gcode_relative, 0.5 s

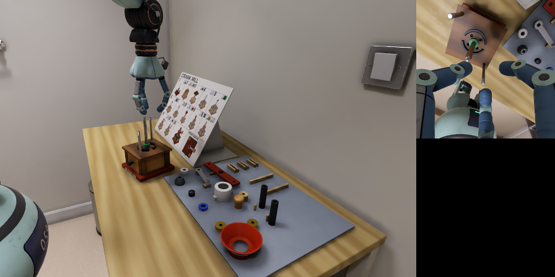R 393 227 222, -1 1 -100, 17 -99 -1, 41, tips 0 -28 146, 25 14 147, -24 14 147. Base. Camera 210 -494 428, 43 81 -39, 89 -46 3

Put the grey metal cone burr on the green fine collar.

G91 G1 X31.7 Y-75.7 Z-81.6 A0.0 B0.0 C0.0 S41.0
